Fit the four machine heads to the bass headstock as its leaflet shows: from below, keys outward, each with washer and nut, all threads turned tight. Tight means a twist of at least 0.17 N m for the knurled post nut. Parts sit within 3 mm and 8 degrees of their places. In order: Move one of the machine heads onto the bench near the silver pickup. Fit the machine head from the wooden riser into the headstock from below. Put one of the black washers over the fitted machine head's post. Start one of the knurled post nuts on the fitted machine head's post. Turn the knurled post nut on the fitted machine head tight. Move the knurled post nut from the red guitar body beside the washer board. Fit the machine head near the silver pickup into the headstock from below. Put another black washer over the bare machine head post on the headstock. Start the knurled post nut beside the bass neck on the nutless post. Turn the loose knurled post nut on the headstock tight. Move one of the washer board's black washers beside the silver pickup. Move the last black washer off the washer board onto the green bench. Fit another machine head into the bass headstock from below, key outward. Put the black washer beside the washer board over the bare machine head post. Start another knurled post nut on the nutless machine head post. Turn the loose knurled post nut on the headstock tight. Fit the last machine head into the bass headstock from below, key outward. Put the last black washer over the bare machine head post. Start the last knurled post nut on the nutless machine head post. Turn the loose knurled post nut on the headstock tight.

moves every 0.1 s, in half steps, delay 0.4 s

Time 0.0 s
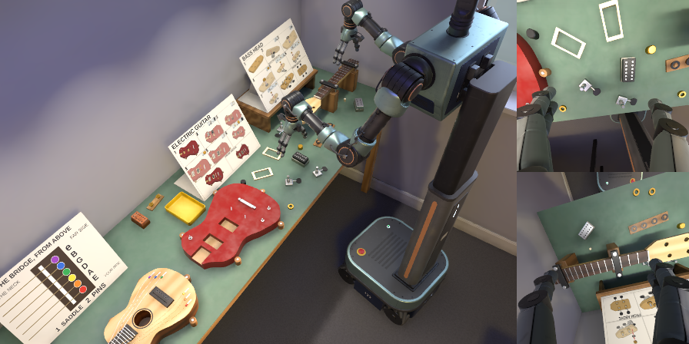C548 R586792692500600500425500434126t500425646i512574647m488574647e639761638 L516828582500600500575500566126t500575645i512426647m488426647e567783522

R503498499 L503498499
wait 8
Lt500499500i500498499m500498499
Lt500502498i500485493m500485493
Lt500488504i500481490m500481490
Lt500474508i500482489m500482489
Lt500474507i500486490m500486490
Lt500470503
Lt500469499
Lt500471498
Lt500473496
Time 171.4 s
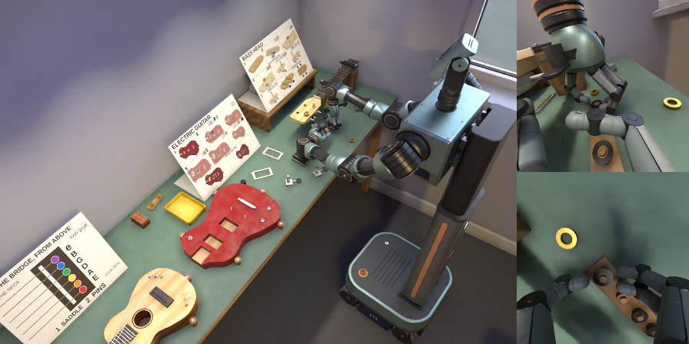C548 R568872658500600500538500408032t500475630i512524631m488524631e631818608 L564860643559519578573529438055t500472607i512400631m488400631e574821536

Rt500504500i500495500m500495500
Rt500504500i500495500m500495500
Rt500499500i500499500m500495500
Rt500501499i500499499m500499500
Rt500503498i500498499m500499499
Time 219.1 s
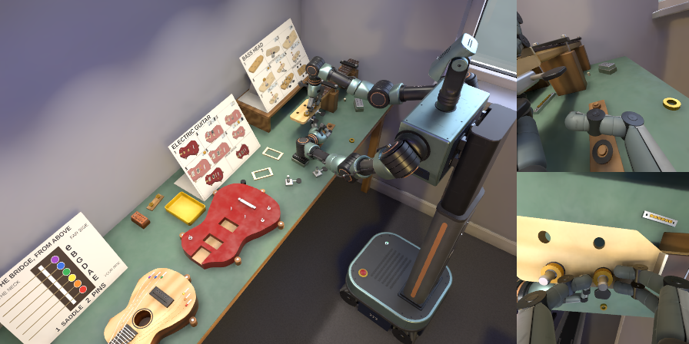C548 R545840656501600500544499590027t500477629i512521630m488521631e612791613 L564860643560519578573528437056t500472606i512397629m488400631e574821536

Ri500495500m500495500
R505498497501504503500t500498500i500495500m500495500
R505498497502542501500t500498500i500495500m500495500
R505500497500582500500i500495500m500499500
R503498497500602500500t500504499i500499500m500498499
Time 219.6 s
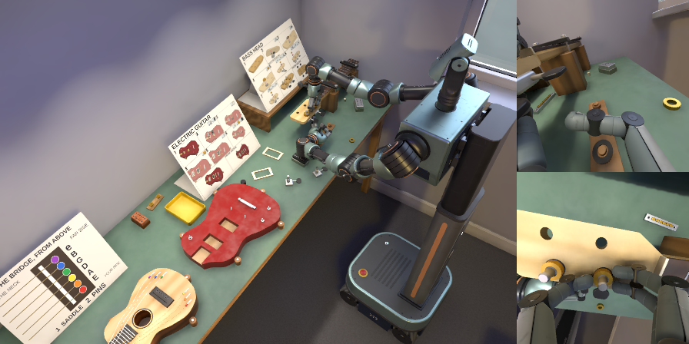C548 R545840656501600500540499591021t500480629i512519630m488518631e612790613 L564860643560519578573528437056t500472606i512397629m488400631e574821536

R502498494500604500500t500510495i500496497m500493496
R502496494502606501500t500515492i500493495m500489493
R504496495502600501500t500515491i500490494m500486492
R504496493500564500500t500516492i500489494m500483491
R505496491500526500500
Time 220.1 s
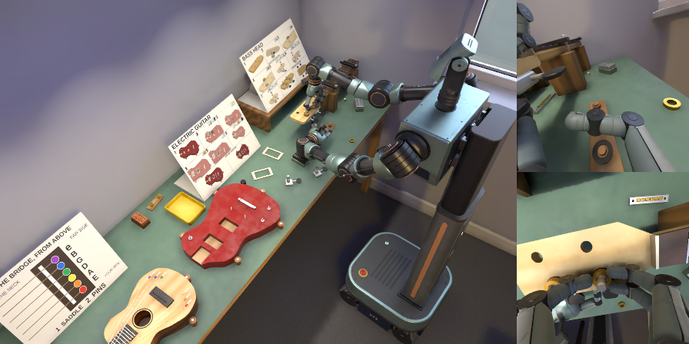C548 R546840656501600500578499562018t500479630i512513630m488515631e613791613 L564860643560519578573528437056t500472606i512397629m488400631e574821536

Rm500482490
R503498490500500500500i500492495
hold
hold
R503496490t500512494i500494497m500486493
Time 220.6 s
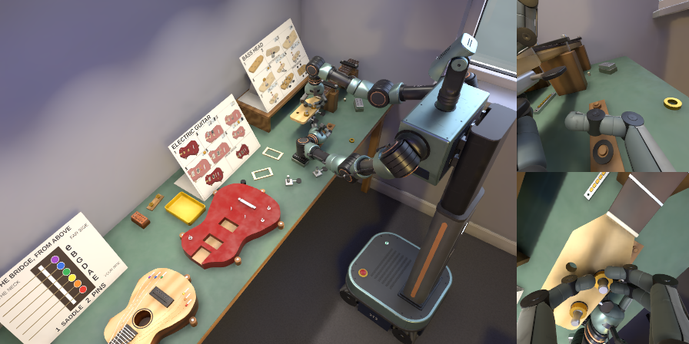C548 R546840657501600500600499500014t500482629i512510629m488516631e613791614 L564860643559519578573529438056t500472606i512397629m488400631e574821536

Rt500504498i500498499m500495498 L501494496
R503494490t500499500i500501500m500501500
Rt500498500i500502500m500502500
Rt500496500i500504500m500504500
R503498490500492500500t500495500i500505500m500504500
R503498490500456500500i500511500m500503499
R503498490500418500500t500499500i500512501
R504498495500402500500i500507501
R503498497500398500500t500501500i500502501
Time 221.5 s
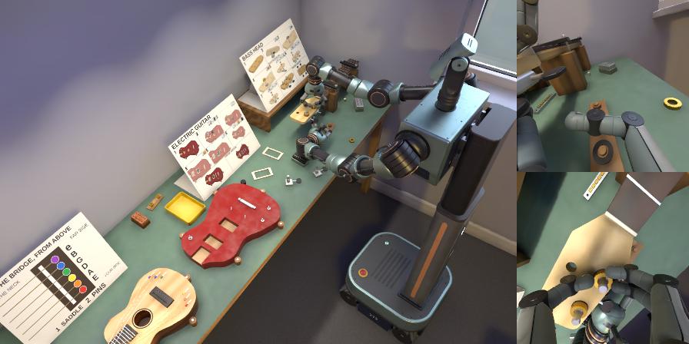C548 R546839657501600500600499499018t500480629i512511630m488518632e613791614 L564860643560519578573529438056t500472606i512397629m488400631e574821536

R503496497500398500500i500499501
R503494497500402500500
R503496497500438500500i500499500
hold
R503496497500496500500
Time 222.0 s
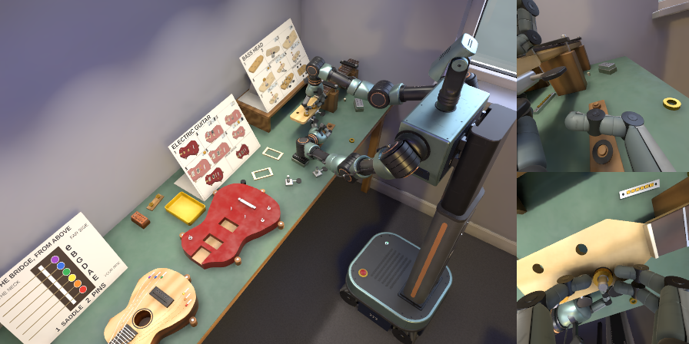C548 R546840656501600500579499561028t500477629i512522630m488521631e613791613 L564860643560519578573528437056t500472606i512397629m488400631e573821536

hold
hold
R503498497500498500500t500504500i500496500m500496500
R503498497500494500500t500505500i500495500m500495500
R503498497i500495500m500495500
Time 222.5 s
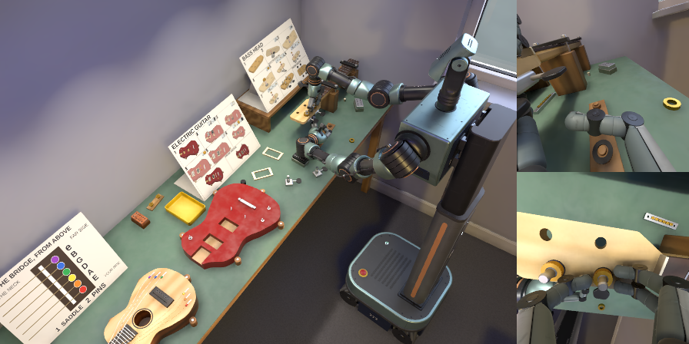C548 R545840656501600500542500591027t500478629i512521631m488521631e613791613 L564860643560519578573528437056t500472606i512397629m488400631e574821536

R505498497502504501500t500498500i500495500m500495500
R505498497502542501500i500495500m500495500
R503498497500582500500i500495500m500495500
R503498497500602500500t500501500i500499500m500499500
R504498495502606501500t500508497i500496497m500495497
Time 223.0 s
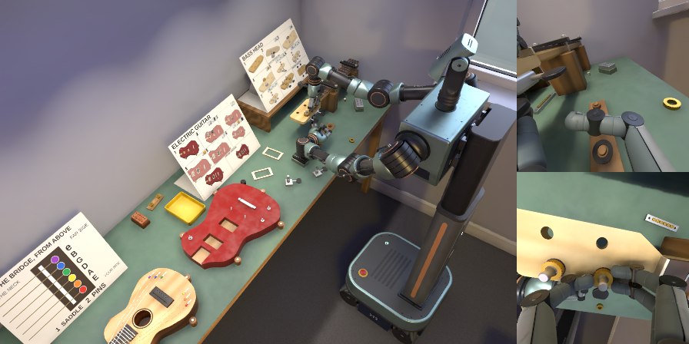C548 R545840656501600500540500592019t500481629i512517631m488517631e612791613 L564860643560519578573528437056t500472606i512397629m488400631e573821536

R502498494502606501500t500514494i500492495m500490494
R502498494502602501500t500516491i500488493m500487492
R504498493499562502500i500489493m500485491
R503498490499526502500t500516491i500489493m500482490
Ri500490494
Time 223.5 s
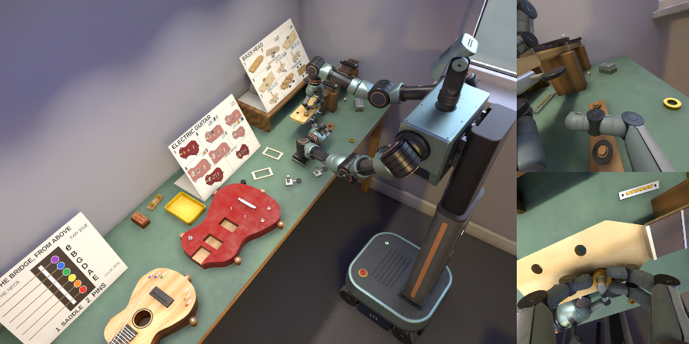C548 R546840656501600500589499546016t500480629i512513631m488514631e613791613 L564860643560519578573528437056t500472606i512397629m488400631e574821536

Rm500481491
Rt500513493i500493496m500485493
R503496490t500504498i500498499m500495498
Rt500499500i500501500m500501500
R501496490t500498500i500503500m500502500
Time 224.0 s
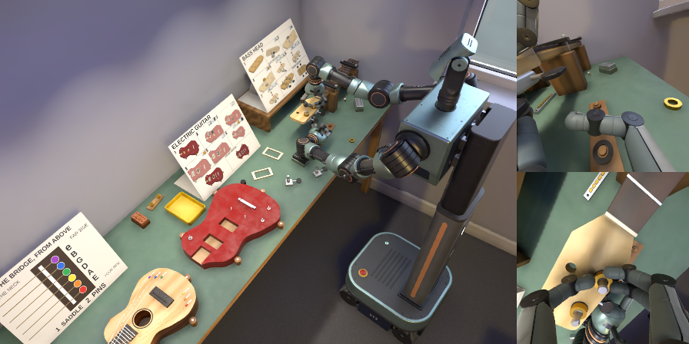C548 R546840657500600501600500499013t500482629i512509629m488516631e613791614 L564860643559519578573529438056t500472606i512397629m488400631e574821536

R501494490t500496500i500504500m500504500
Rt500495500i500505499m500504499
R503498490500492500500t500497500i500511500m500504499
R503498490500456500500t500499500i500512500m500502499
R502498492501418498500t500501500i500509501
R503498497501400498500i500502501
R503496497500398500500
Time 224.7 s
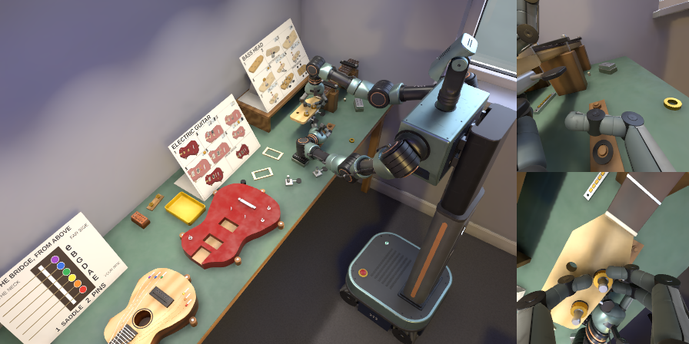C548 R545839657500600501600500499022t500477629i512513629m488520631e613791613 L564860643560519578573529438056t500472606i512397629m488400631e574821536

R505496497500398500500
R503496497500404500500
R503496497500438500500
R503496497500478500500
hold
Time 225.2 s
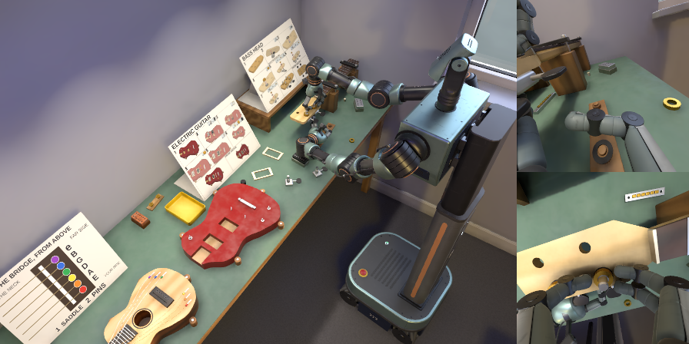C548 R545840656501600501572499569027t500478629i512522630m488521631e613791613 L564860643560519578573528437056t500472606i512397629m488400631e573821536

hold
R503496497500496500500t500504500i500496500m500496500
R503496497500494500500t500505500i500495500m500495500
R503498497500496500500i500495500m500495500
R503500497500504500500t500498500i500495500m500495500
R505498497500542500500t500498500i500495500m500495500
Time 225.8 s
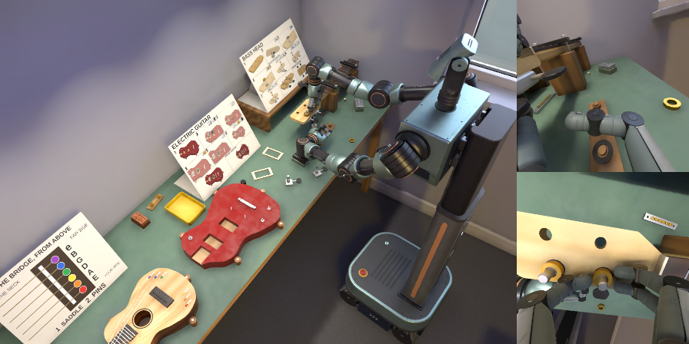C548 R546840656501600501542499591027t500478629i512521631m488521631e613791613 L564860643560519578573528437056t500472606i512397629m488400631e574821536

R505498497502582501500i500498500m500498500
R503498497502602501500t500507497i500497498m500497498
R502498494501608503500t500513493i500493496m500492495
R501496496501608503500t500517490i500489493m500488492
R504496495500600500500t500514492m500487492
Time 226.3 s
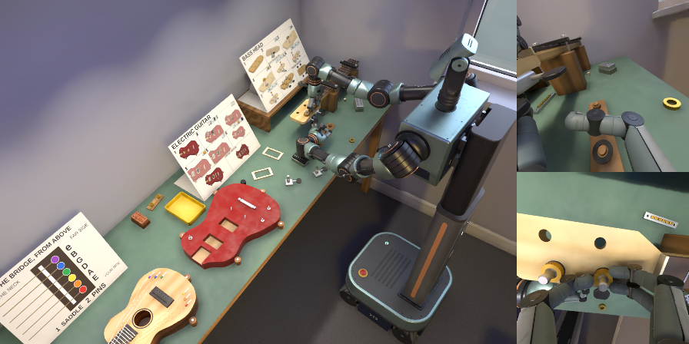C548 R546840656501600500550499586019t500479630i512515631m488515631e612791613 L564860643560519578573528437056t500472606i512397629m488400631e573821536

R506496494500566500500m500485492
R505496491500528500500i500492494m500484491
Ri500493495
Rt500516492i500492496m500482491
Rt500512494i500494497m500486493
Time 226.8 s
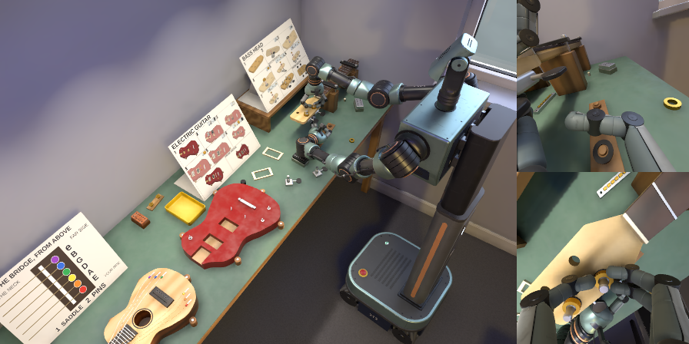C548 R545840657500600501599500512015t500482628i512512630m488517631e613791613 L564860643560519578573529437056t500472606i512397629m488400631e574821536

Rt500504498i500498499m500495498
R504496489t500499500i500501500m500501500
R504494489t500497500i500503500m500502500
Rt500496500i500504500m500504500
R503496490t500495500i500505499m500504499
R503498490500492500500t500498500i500510500
R503498490500456500500i500511501m500501499
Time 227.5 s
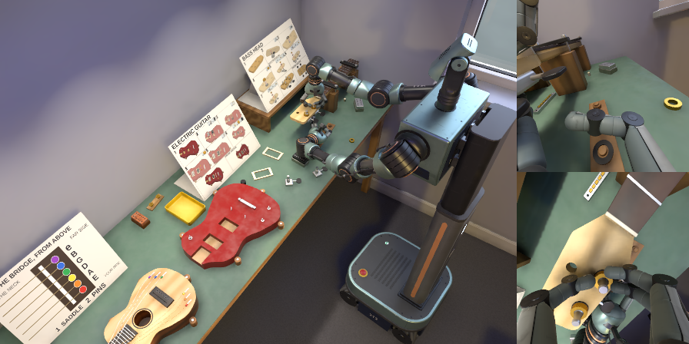C548 R546840657500600501600500499015t500482629i512510629m488517632e613791613 L564860643560519578573529438056t500472606i512397629m488400631e574821536

R504498495500418500500i500508502
R503498497500400500500i500502501
R503496497500396500500
R503496497500396500500
R503496497500404500500
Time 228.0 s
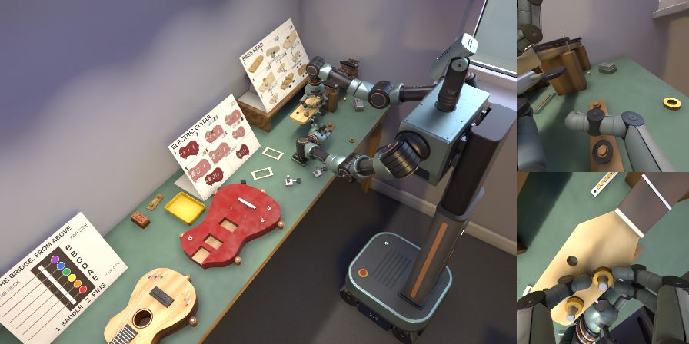C548 R545840656500600501598500519026t500478629i512521630m488521631e613792613 L564860643560519578573528437056t500472606i512397629m488400631e574821536

R503496497500436500500
hold
hold
hold
R503496497500496500500t500505500i500495500m500495500
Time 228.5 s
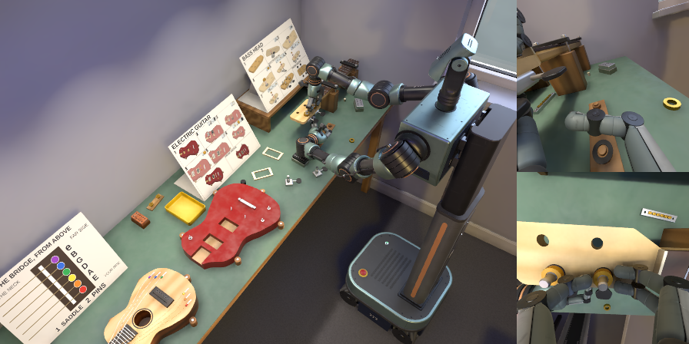C548 R545840656500600500546500589027t500478629i512521630m488521630e613791613 L564860643560519578573528437056t500472606i512397629m488400631e573821536

R503496497500492500500
R503498497m500495500
R505500497500506500500t500498500i500495500m500495500
R505500497500544500500m500495500
R505498497502582501500i500495500m500501500
R504498495502602501500t500504499i500499500m500498499
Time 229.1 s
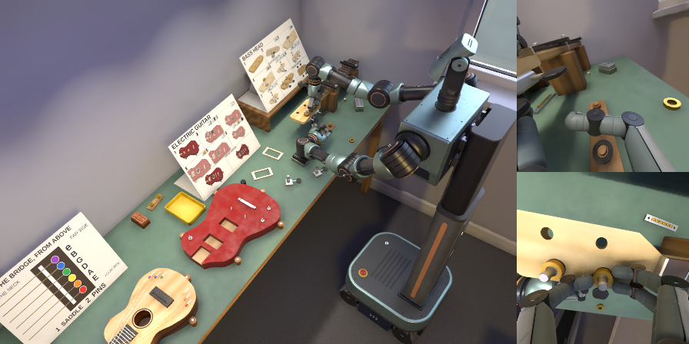C548 R545840656500600500540500592020t500481629i512518630m488518630e613791613 L564860643560519578573528437056t500472606i512397629m488400631e573821536

R502498494500606500500t500511495i500496497m500493496
R502496494500606500500t500516491i500492494m500488493
R504496495500598500500t500515491i500489493m500486492
R504496493500564500500t500514492
Rt500515492i500490495m500483491
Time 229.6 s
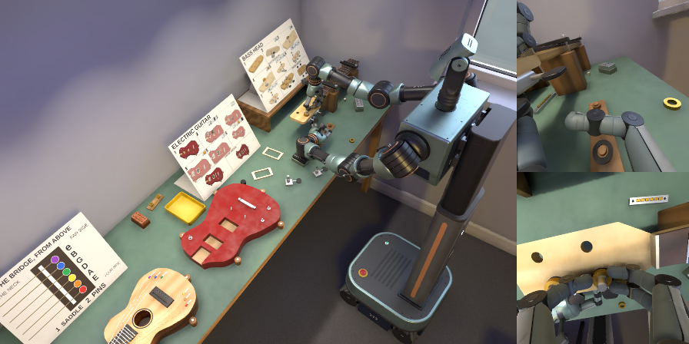C548 R546840656500600501579499562018t500479629i512513630m488515631e613792613 L564860643560519578573528437056t500472606i512397629m488400631e574821536

hold
Ri500492496
Rt500512494i500494497m500486493
R503496490t500504498i500498499m500495498
Rt500499500i500501500m500501500
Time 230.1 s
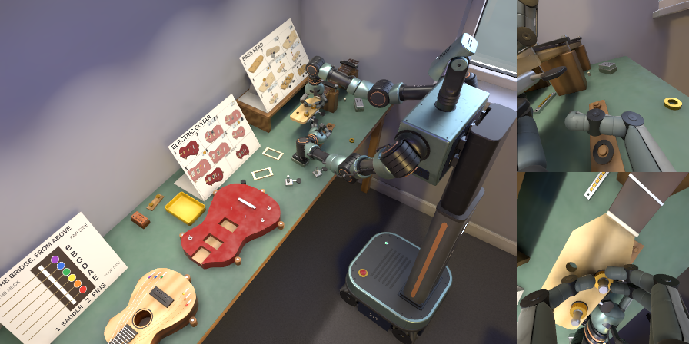C548 R545840657501600500600499500015t500482629i512511629m488516631e613791614 L564860643560519578573529438056t500472606i512397629m488400631e574821536

R503494490t500498500i500502500m500502500
Rt500496500i500504500m500504500
R503496490t500495500i500505500m500505500
R503498490502496501500t500497500i500509500m500503499
R502498492500474500500t500499500i500510501
R504496495500450500500t500501500i500506501
R503496497500436500500i500502501
R503498497500440500500
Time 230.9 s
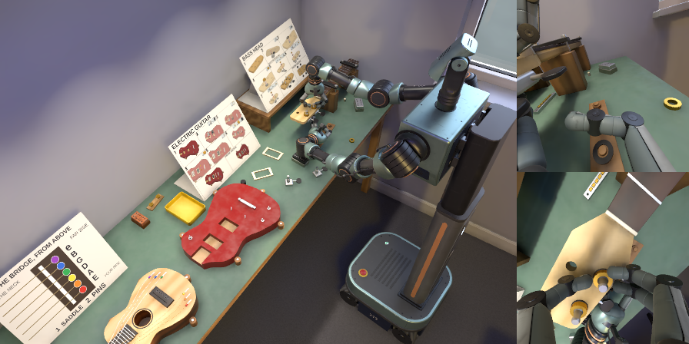C548 R546840656501600500600499500023t500477629i512514629m488521632e613791614 L564860643560519578573528437056t500472606i512397629m488400631e574821536

R503496497500462500500
hold
hold
hold
R503496497502496501500t500505500i500495500m500495500
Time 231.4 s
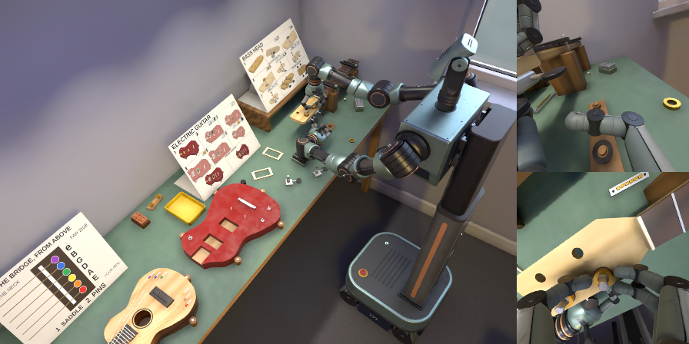C548 R545840656501600500590499543027t500478629i512522630m488521631e612791613 L564860643560519578573528437056t500472606i512397629m488400631e573821536

R503496497502492501500
R503498497i500495500m500495500
R503500497500502500500t500498500i500495500m500495500
R505498497500524500500i500495500m500495500
R505498497500544500500i500495500m500500499
R503498497499554502500t500503499i500499499m500498499
